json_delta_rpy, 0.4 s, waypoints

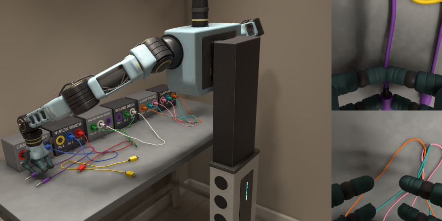R 330 -369 141, 0 0 -100, -25 97 0, 24, tips 19 -20 109, 19 20 109, -19 20 109, -19 -20 109. L 461 509 8, 0 0 -100, -98 -20 0, 0, tips 19 4 107, 19 -6 108, -19 -11 107, -19 11 107. Base. Camera -640 1024 641, 61 -72 -33, -77 -64 -4

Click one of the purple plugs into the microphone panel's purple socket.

{"right": {"position": {"x": -0.2, "y": -0.3, "z": -0.1}, "rotation": {"roll": 0.1, "pitch": -0.1, "yaw": 0.0}, "thumb": {"thumb_x": 0.0, "thumb_y": 0.0, "thumb_z": 0.1}, "index": {"index_x": 0.0, "index_y": -0.1, "index_z": -0.3}, "middle": {"middle_x": 0.0, "middle_y": -0.1, "middle_z": 0.1}, "ring": {"ring_x": 0.0, "ring_y": 0.1, "ring_z": 0.1}}, "left": {"position": {"x": -13.7, "y": -26.6, "z": 154.6}, "rotation": {"roll": -0.1, "pitch": 0.2, "yaw": -14.6}, "thumb": {"thumb_x": 0.0, "thumb_y": -13.0, "thumb_z": -12.8}, "index": {"index_x": 0.0, "index_y": 20.5, "index_z": -23.7}, "middle": {"middle_x": 0.0, "middle_y": 21.9, "middle_z": -22.0}, "ring": {"ring_x": 0.0, "ring_y": -20.9, "ring_z": -21.0}}, "base": {"forward": -0.1, "left": 0.0, "turn_left": 0.0}}
